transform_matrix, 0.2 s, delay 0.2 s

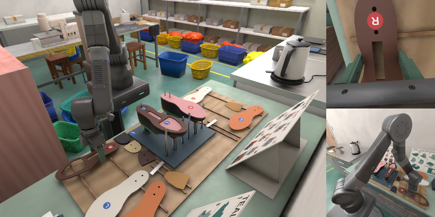R 383 -361 40, 0 0 -100, 100 -1 0, 61. Base. Camera 997 -575 650, -59 58 -56, 71 70 -3
matrix: 0.006 1.000 0.000 0.383 1.000 -0.006 -0.004 -0.361 -0.004 0.000 -1.000 0.040; gripper: 0.061
base: 0.000 0.000 0.000

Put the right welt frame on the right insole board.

matrix: -0.075 0.997 0.000 0.387 0.997 0.075 -0.003 -0.342 -0.003 -0.001 -1.000 0.133; gripper: 0.060
